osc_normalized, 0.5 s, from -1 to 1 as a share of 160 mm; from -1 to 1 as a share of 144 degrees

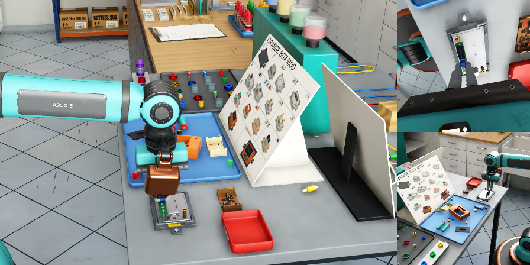R 411 4 57, 0 0 -100, 100 4 0, 11. Camera 354 -1066 756, 11 89 -45, 99 -12 1

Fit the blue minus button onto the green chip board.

[-0.002, -0.001, -0.058, 0.000, 0.000, 0.000, 1.00]
